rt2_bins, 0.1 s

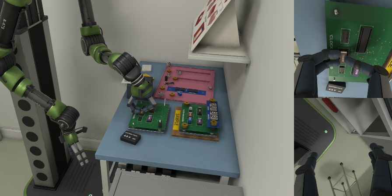R 144 -204 603, 26 -13 -96, 70 -65 28, 126, tips 0 -75 146, 12 74 147, -12 74 147. L 431 -118 828, 1 0 -100, 100 -3 1, 7, tips 0 11 126, 12 -13 129, -12 -13 129. Base. Camera 598 -1119 1503, -12 85 -51, 99 15 2

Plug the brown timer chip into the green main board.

0 128 128 128 128 128 128 0 128 128 128 128 128 128 128 128 128 128 128 128 128 128 128 255 128 128 128 128 128 128 128 128 128 128 128 128
